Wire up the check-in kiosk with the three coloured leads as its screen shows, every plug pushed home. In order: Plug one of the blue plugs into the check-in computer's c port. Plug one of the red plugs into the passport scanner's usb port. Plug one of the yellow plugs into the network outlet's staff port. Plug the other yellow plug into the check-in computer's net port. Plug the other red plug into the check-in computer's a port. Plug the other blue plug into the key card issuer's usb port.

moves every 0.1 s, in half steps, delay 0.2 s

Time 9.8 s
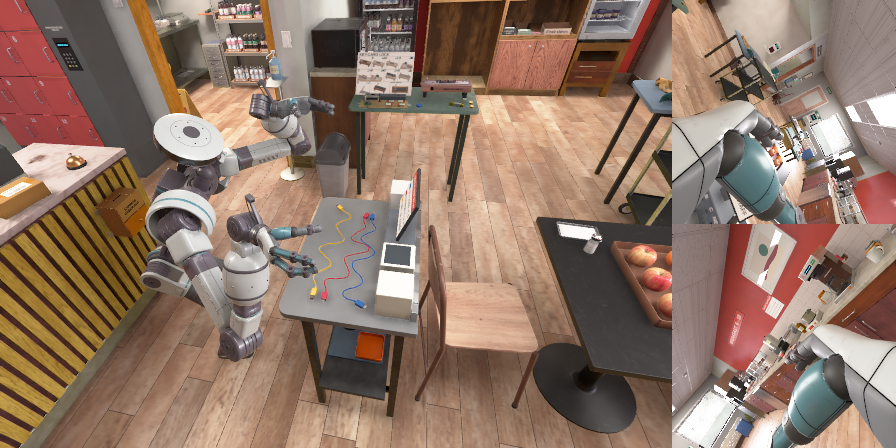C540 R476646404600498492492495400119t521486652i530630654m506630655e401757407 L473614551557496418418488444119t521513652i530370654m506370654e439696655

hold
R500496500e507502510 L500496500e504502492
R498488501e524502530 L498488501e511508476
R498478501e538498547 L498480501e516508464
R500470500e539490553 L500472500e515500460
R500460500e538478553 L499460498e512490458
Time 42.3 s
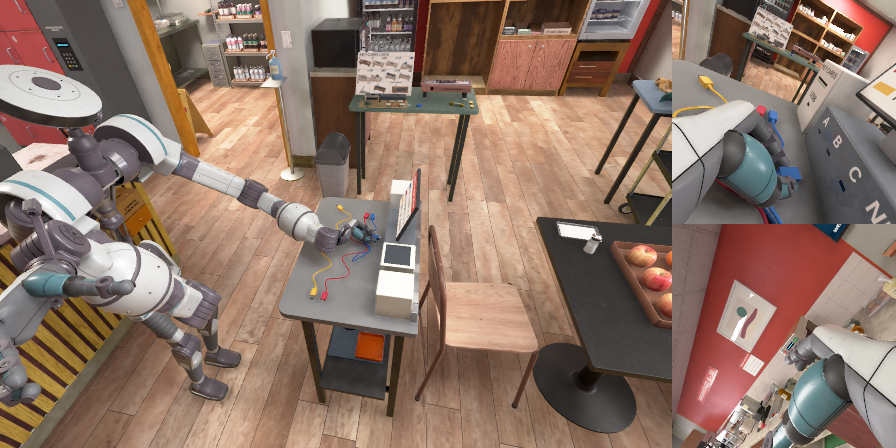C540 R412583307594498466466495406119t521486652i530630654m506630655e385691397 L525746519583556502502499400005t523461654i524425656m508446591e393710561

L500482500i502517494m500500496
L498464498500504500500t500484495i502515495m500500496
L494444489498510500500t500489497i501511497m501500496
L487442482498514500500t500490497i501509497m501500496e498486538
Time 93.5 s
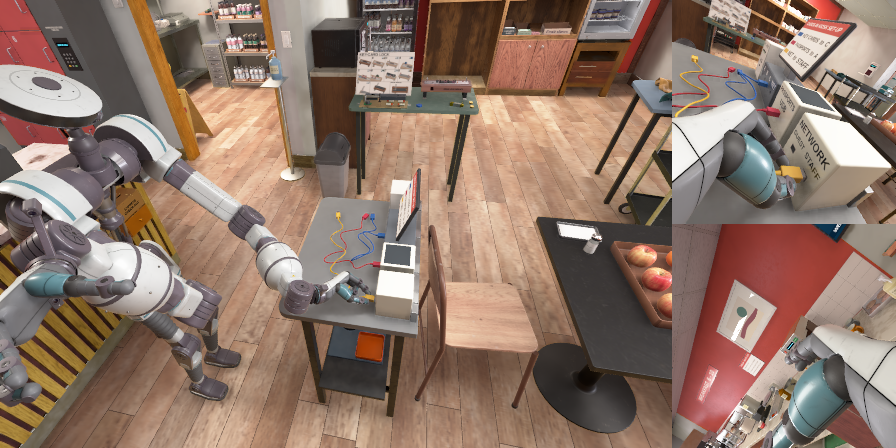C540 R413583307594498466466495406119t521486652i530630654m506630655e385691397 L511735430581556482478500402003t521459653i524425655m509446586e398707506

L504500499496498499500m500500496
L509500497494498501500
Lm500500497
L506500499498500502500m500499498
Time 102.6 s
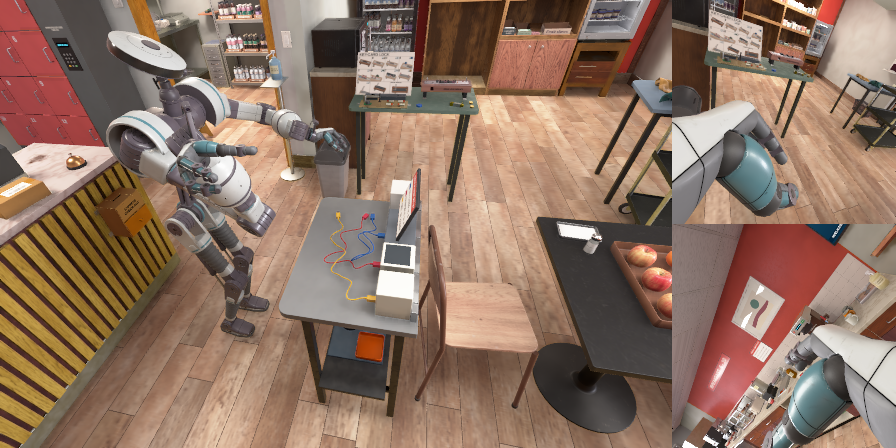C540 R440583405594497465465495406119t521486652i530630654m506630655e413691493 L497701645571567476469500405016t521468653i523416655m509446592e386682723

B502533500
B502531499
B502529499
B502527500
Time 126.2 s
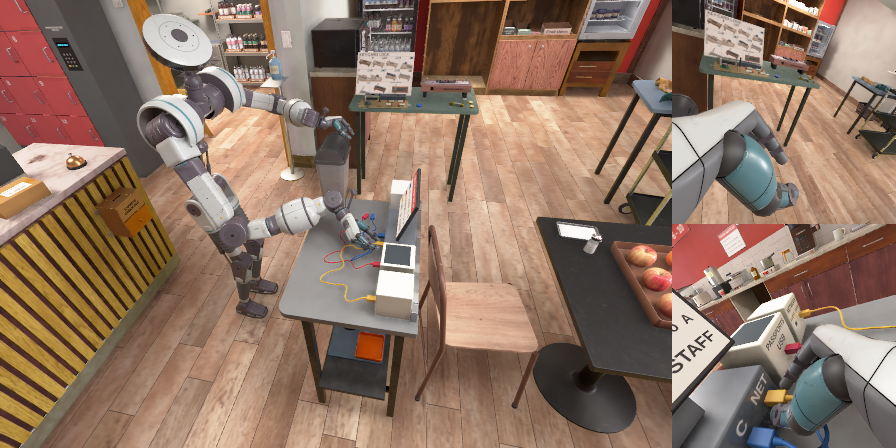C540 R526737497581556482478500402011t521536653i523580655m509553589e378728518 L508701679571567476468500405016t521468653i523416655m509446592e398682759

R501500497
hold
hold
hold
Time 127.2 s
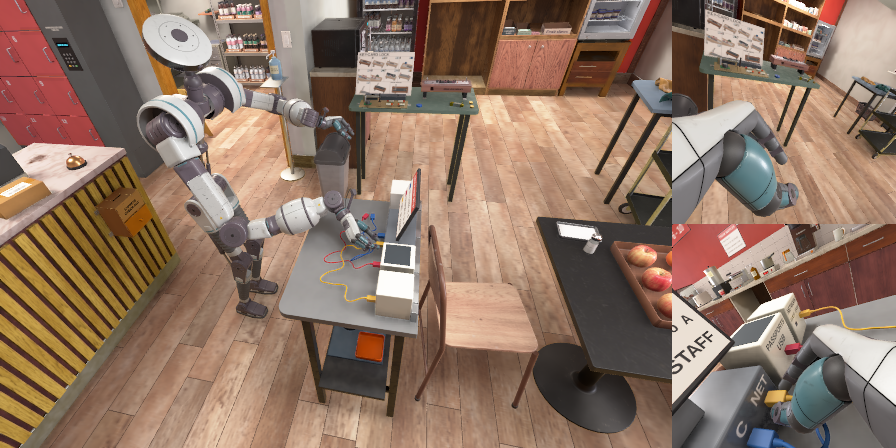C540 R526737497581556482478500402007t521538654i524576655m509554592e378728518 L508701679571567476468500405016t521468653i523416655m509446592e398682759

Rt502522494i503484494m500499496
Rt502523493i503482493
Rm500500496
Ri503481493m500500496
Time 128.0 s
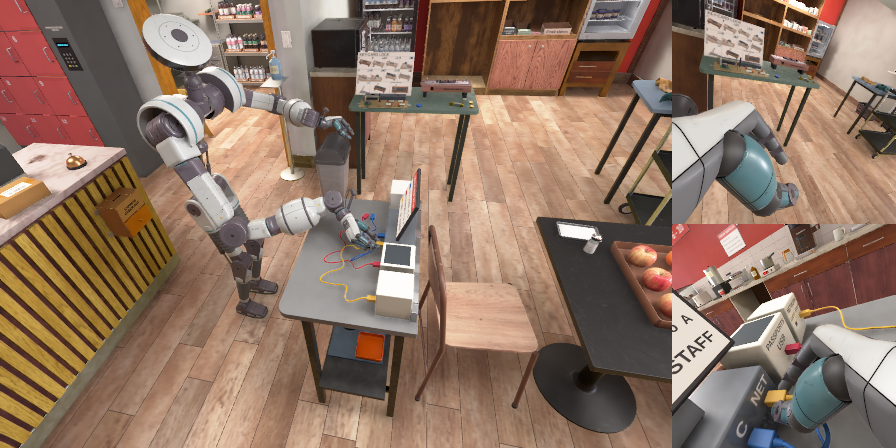C540 R526737497581556482478500402004t521540653i524574655m509554586e378728518 L508701679571567476468500405016t521468653i523416655m509446592e398682759

R508500497506502498500
hold
R506502498t504520493m500501498
hold
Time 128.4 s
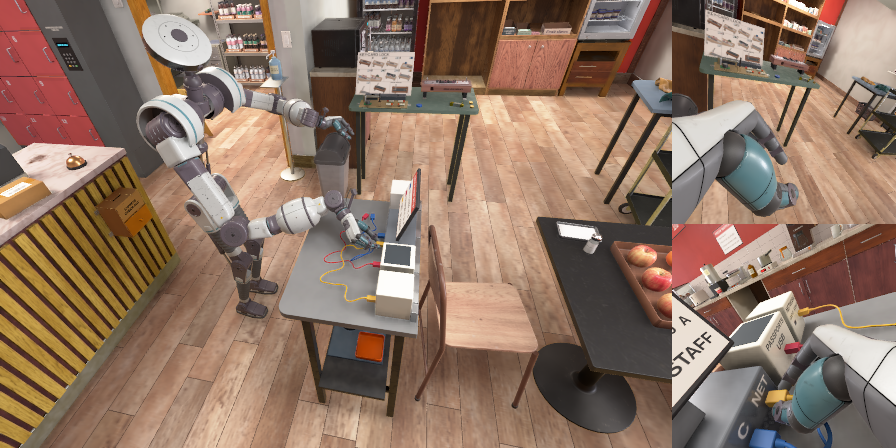C540 R527736497581556483477503403003t520540653i524574655m509554581e379728518 L508701679571567476468500405016t521468653i523416655m509446592e398682759

hold
R507502500t504520494m500501499
R508502502
R509500503
R511500502
R512502499
R512504499
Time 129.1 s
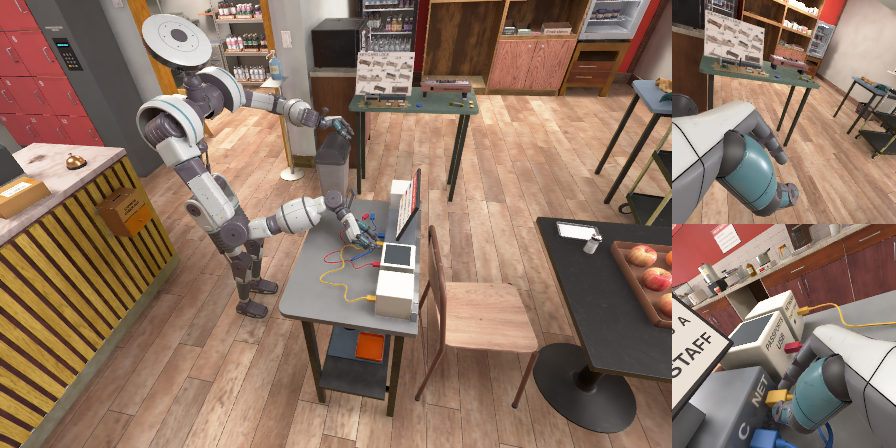C540 R527736497581556483477504403004t520540653i524574655m509555579e379728519 L508701679571567476468500405016t521468653i523416655m509446592e398682759

R511504498
R512502497
R511502498
hold
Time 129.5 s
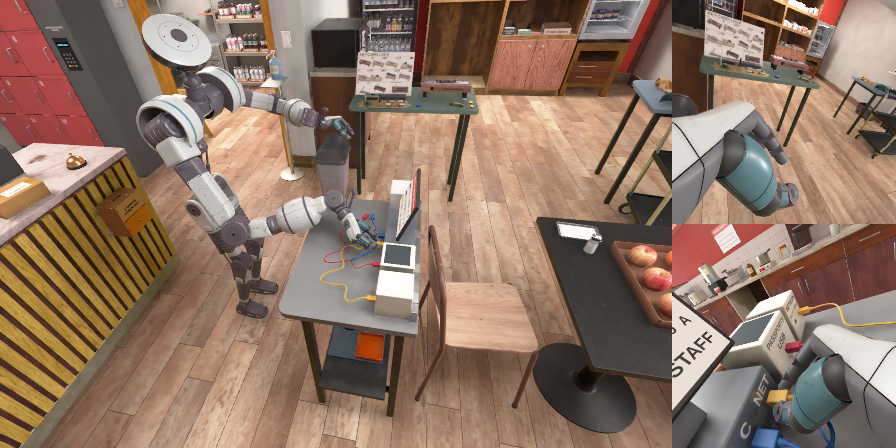C540 R527737497581556483477504403004t519540653i524574655m509555579e380728519 L507701679571567476468500405016t521468653i523416655m509446592e398682759

Rt507520494
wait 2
R504500499t503510497i501490497
R502500499t499500500i499500500
R503498498i500501500
R501494497t500499500
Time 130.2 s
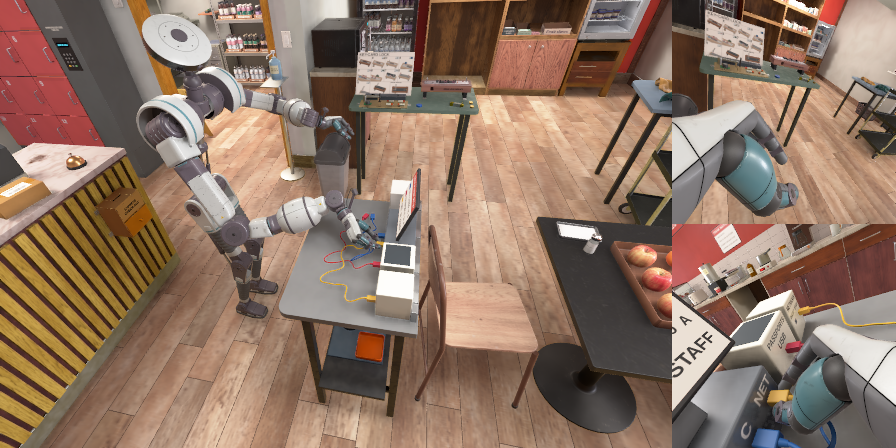C540 R527736497581556483477504403004t520540653i524574655m509555579e380728519 L508701679571567476468500405016t521468653i523416655m509446592e398682759

R496482498i500501500e499496488
R488472501500498500500t501500500e496496483
R481468511500490500500t501496500i499505500m500500501
R475478527498478501500t502494500i499507500m500500502
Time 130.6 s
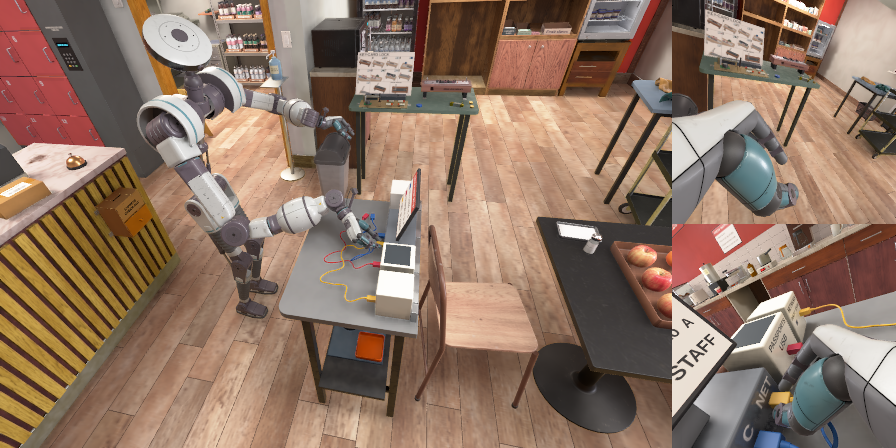C540 R527734497581556483477504403008t519537653i524576655m509555579e379727517 L508701679571567476468500405016t521468653i523416655m509446592e398682759

R473488545498468501500t502495500i499507500m500499509
R473492557499464498500m500499506
R475498566499460498500m499501506e446504459
R477504569499460498500m499501505e450498454
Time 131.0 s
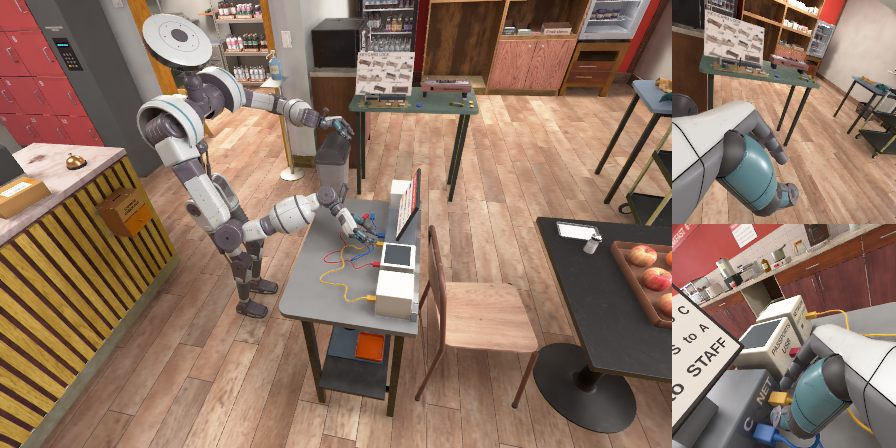C540 R523730502582556494491503400016t520533653i523582655m509555582e373729513 L508701679571567476468500405016t521468653i523416655m509446592e398682759

R478508568500460500500m500501504
R477510569500460500500m500500503
R478510571499458498500m500500502
R481514571499458498500m500500502e470484455
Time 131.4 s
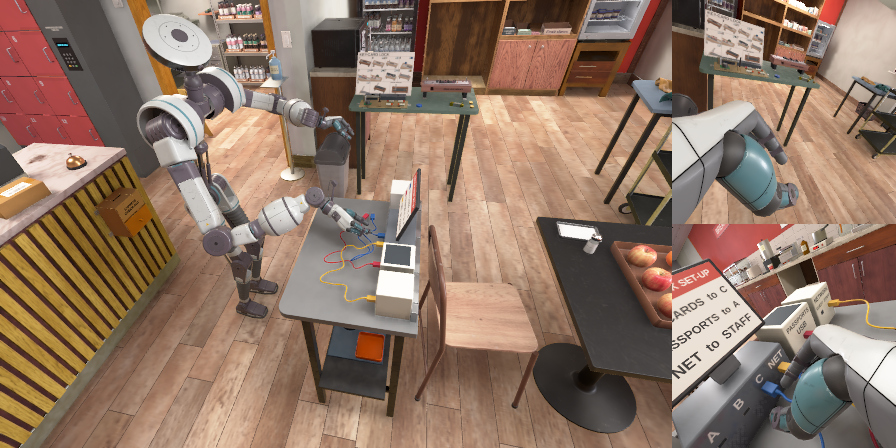C540 R518730518581556516518502402017t521532653i523584655m508555589e362729505 L508701679571567476468500405016t521468653i523416655m509446592e398682759

R483516567500460500500m500500502e477478452
R484516566500460500500e484474455
R485518563500460500500m500499501e489472455
R487520559500460500500e495468453
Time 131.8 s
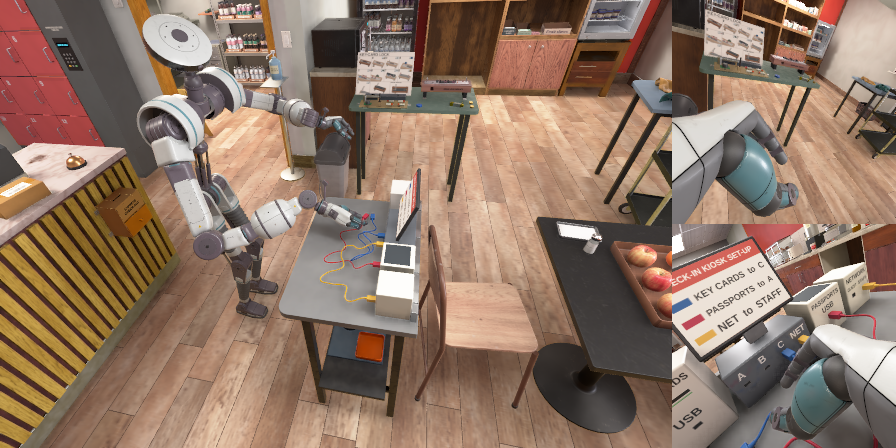C540 R513733533574556538546501411017t521532653i523584655m509555592e356726497 L508701679571567476468500405016t521468653i523416655m509446592e398682759

R489522548500462500500e501466456
R494518538502468499500e506466459
R497518524502474499500
R498516511500480500500
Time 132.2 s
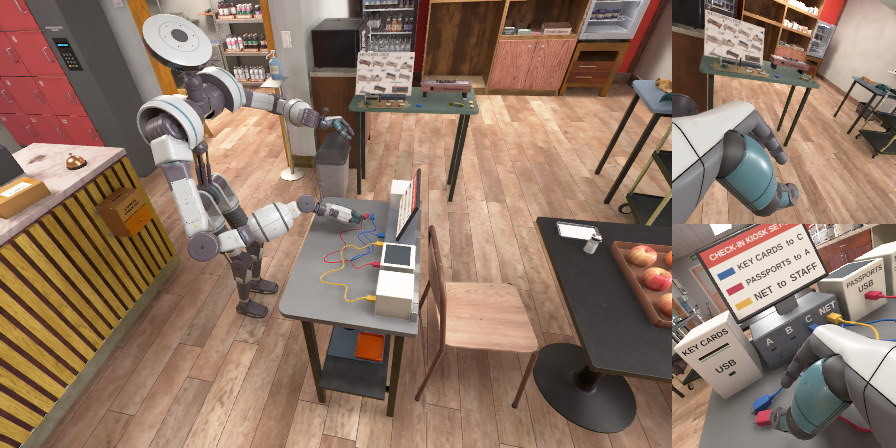C540 R510737547560556556568500427017t521532653i523584655m509554593e355721489 L508701679571567476468500405016t521468653i523416655m509446592e398682759

R499508503
hold
hold
hold
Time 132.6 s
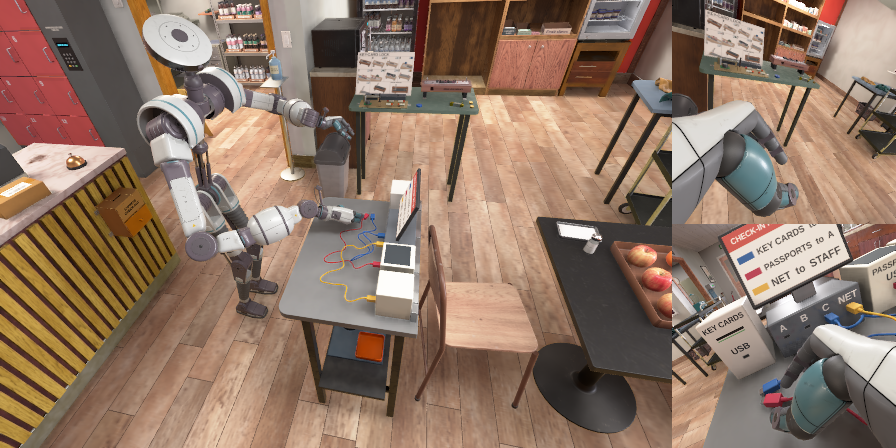C540 R509740550552556564578500437017t521532653i523584655m509554593e356716483 L508701679571567476468500405016t521468653i523416655m509446592e398682759

hold
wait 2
R501500502
hold
hold
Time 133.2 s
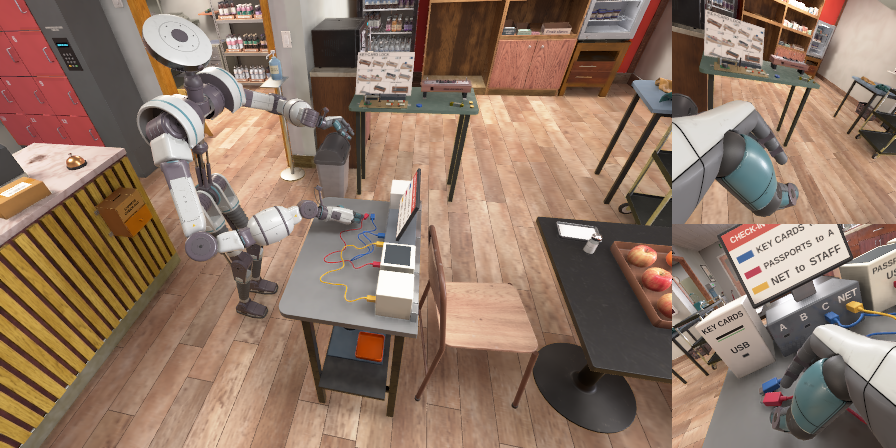C540 R509740551552556564578500437017t521532653i523584655m509554593e356716483 L508701679571567476468500405016t521468653i523416655m509446592e398682759

hold
R512500504500498500500t500503500i500497500
R524502508500496500500t501505499i501495499
R536502510500492500500t500501500i500498500
R538508510500488500500t500501500i500498500
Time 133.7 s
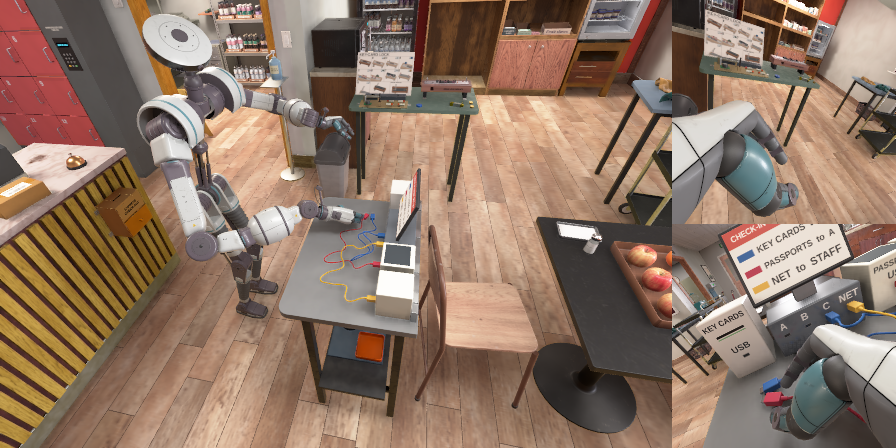C540 R510740551552556565578500437016t521533653i523584655m509554592e357716483 L508701679571567476468500405016t521468653i523416655m509446592e398682759

R532514507500488500500t501506499i501493499m500500498
R521520505500492500500t500499500i500499500m500500501
R509522503t500499500i500502500m500500501
R502520503500498500500
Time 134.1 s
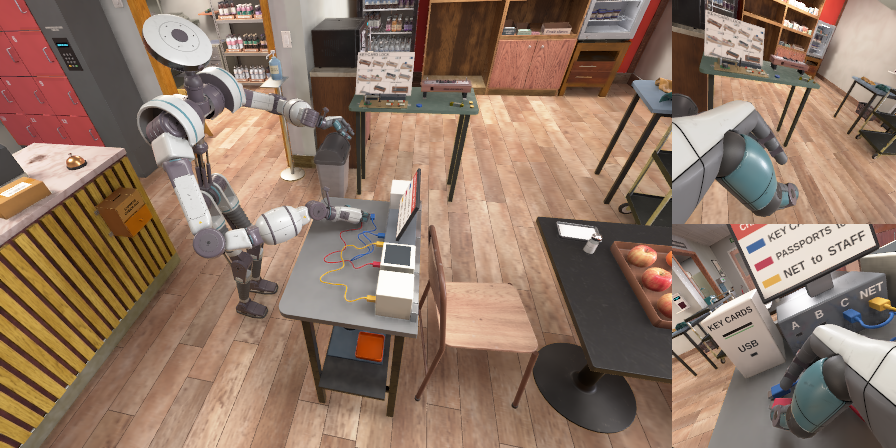C540 R517742554547556568582500443010t521536653i523579655m509554592e365712483 L508701679571567476468500405016t521468653i523416655m509446592e398682759

R498518501t500499501
R498512501
R498510501
R498510501
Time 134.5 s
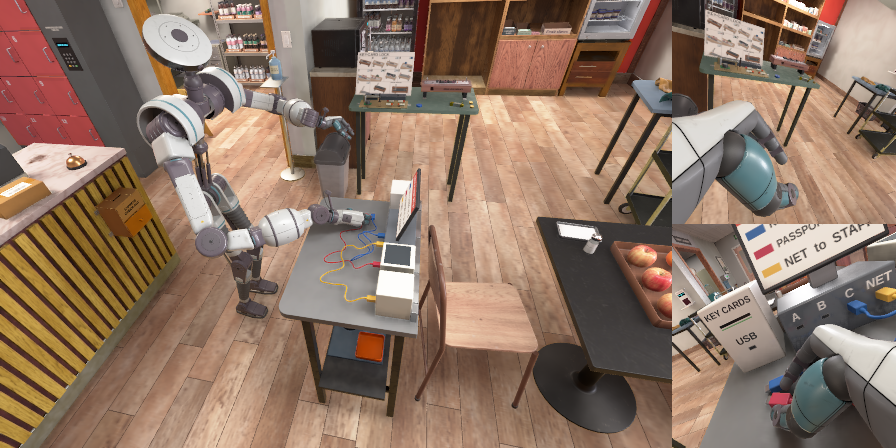C540 R518746554545556569584500445012t521535653i523581655m509554593e367712484 L508701679571567476468500405016t521468653i523416655m509446592e398682759

hold
hold
Rt498499500
Rt497499500
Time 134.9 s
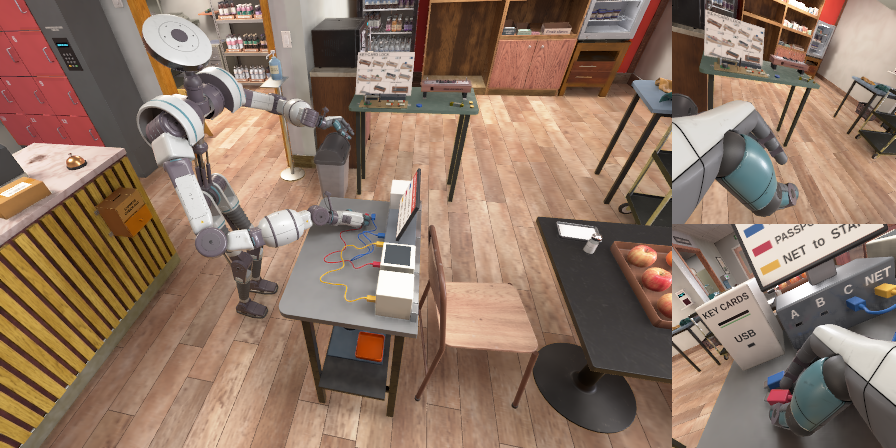C540 R517748554545556570584500445011t523536653i523581655m509554593e366713484 L508701679571567476468500405016t521468653i523416655m509446592e398682759

Rt498502500i500499500
R504504499t498505500i500496500
R508502497e508494497
Rt497505499i500496500
R505502497t498505499i501496500
Rt498503499i500498499
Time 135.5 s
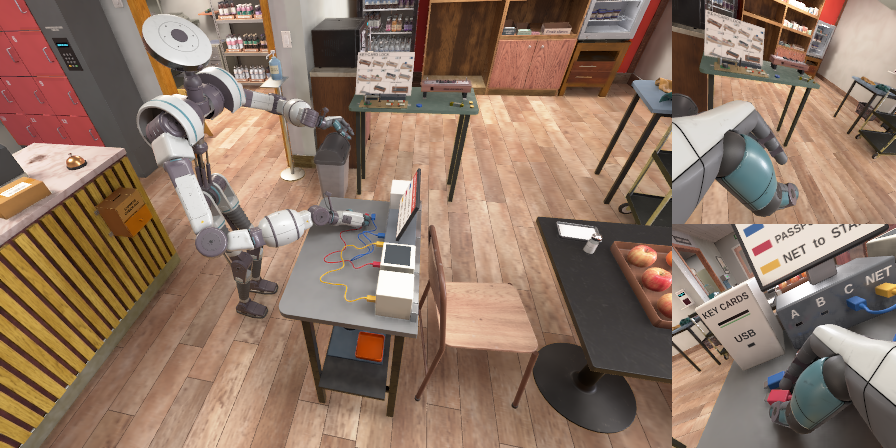C540 R518748554545556570584500445007t524539654i523578655m509554593e367712484 L508701679571567476468500405016t521468653i523416655m509446592e398682759

Rt499508498i501493498m500500497
Rt500513496i502488496m500499496
Rt500514496i502487496
Rm500500496
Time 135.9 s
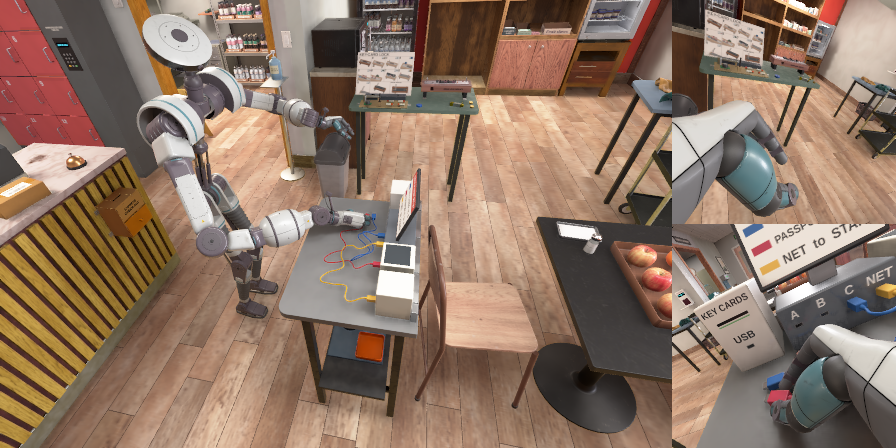C540 R518748554545556570584500445005t523540653i524577655m509554593e367712484 L508701679571567476468500405016t521468653i523416655m509446592e398682759

R500500500500502500500t499513496m500500496
R499488498500508500500m500500496
R499474498500514500500t499511497i501490497m500500496
R501464497500522500500t500506498i501494498m500500496
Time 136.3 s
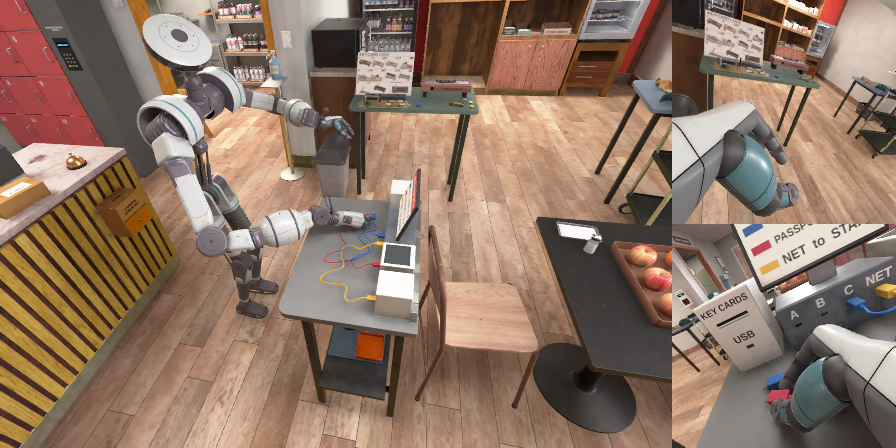C540 R518748554546556569583500445003t523541653i524576654m509554587e367712484 L508701679571567476468500405016t521468653i523416655m509446592e398682759

R501466494500532500500t501505499i501494499m500500496
R503472493502536499500t501507498i501493498m500500496
R504478492502538499500t501509498i501491498m500501497e491552572
R503480491500538500500t502510497i502490497
